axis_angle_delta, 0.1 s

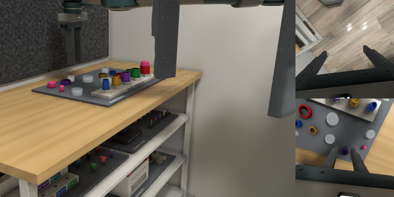R 420 -783 103, -1 1 -100, 82 57 0, 43. L 716 115 266, 0 0 -100, 0 100 0, 128. Base. Camera 951 310 341, -60 -74 -30, -79 62 3

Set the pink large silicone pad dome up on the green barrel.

right position: 7.0 -1.2 -2.5; rotation: -0.07 -0.09 0.99 8.2
left position: 0.0 0.0 0.0; rotation: -0.75 -0.66 -0.04 0.1
base: 0.0 0.0 0.0
